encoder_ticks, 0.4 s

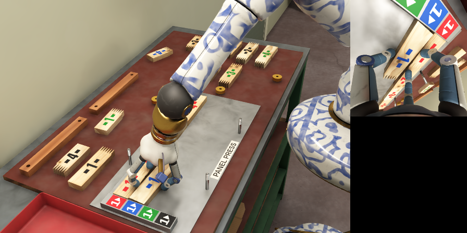R joints -41 44 8 93 -33 35 72, 483 370 47, 30 0 -95, 95 0 30, 61, tips 0 -41 147, 32 18 146, -33 18 147. Torso joints 561. Base. Camera 100 963 722, 38 -72 -58, -90 -44 -3
1580,2550,2138,3109,1673,2445,2873,61,0,-41,147,32,18,146,-33,18,147,561,0,0,2048

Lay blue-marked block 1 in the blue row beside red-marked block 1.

1569,2554,2126,3101,1663,2441,2883,62,0,-40,147,33,19,146,-33,19,147,561,0,0,2048
